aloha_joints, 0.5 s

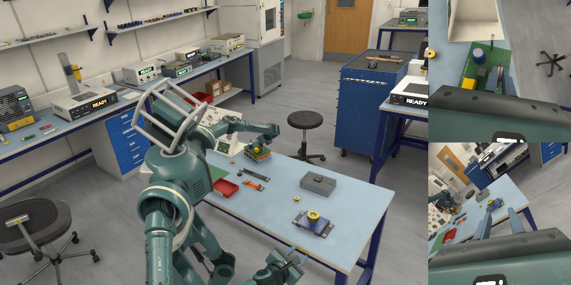R joints 32 67 -43 107 127 -32 137, 495 -197 1014, 48 82 -31, 76 -56 -32, 36. L joints 51 73 -73 48 53 -83 -64, 281 775 874, -45 53 -72, 75 66 1, 11. Torso joints 427. Base. Camera 462 -922 1883, -24 83 -50, 97 21 -12
[0.885, 1.273, -1.274, 0.844, 0.922, -1.440, -1.123, 0.10, 0.561, 1.176, -0.753, 1.876, 2.224, -0.554, 2.383, 0.33, 0.427, 0.000, 0.000, 0.000]

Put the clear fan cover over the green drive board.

[0.895, 1.283, -1.269, 0.870, 0.917, -1.462, -1.117, 0.23, 0.559, 1.176, -0.752, 1.875, 2.225, -0.554, 2.381, 0.33, 0.427, 0.000, 0.000, 0.000]
